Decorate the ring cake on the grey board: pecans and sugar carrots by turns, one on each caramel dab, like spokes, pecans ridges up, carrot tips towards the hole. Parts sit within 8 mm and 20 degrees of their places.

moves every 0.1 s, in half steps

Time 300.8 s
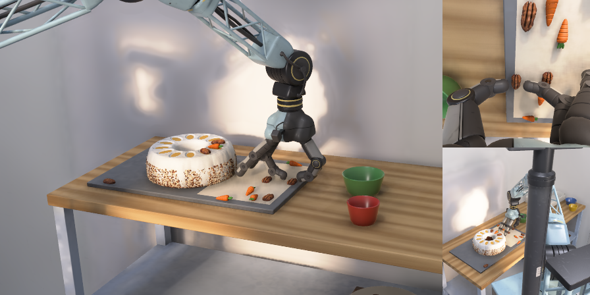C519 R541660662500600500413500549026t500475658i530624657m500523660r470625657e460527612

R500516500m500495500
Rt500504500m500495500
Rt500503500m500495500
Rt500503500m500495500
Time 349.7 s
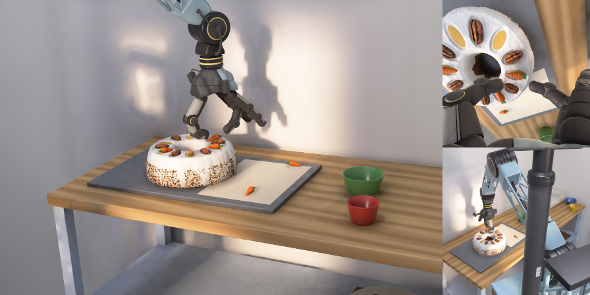C519 R497640697501600500583499556047t500464658i530623658m500534660r470624657e420497655

R529492428500478500500
R534504412499474502500
R535512404499472502500i500502498
R537520405500470500500
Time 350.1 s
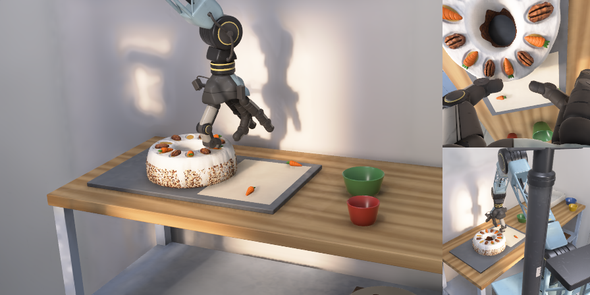C519 R504641679500600500570500571048t500463658i530623659m500534660r470624657e427494644

R536528407500472500500e540504448
R535538410500472500500e543514451
R533544414500474500500e543518451
R531542420500476500500e540520452
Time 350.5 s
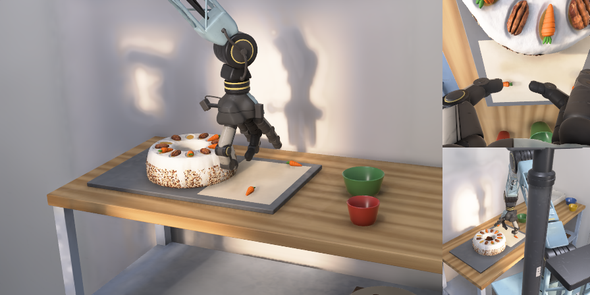C519 R512650660500600500554500584048t500463658i530623659m500534660r470624657e436497633

R526536431500480500500
R519526452500486500500
R511516470500490500500
R504508486
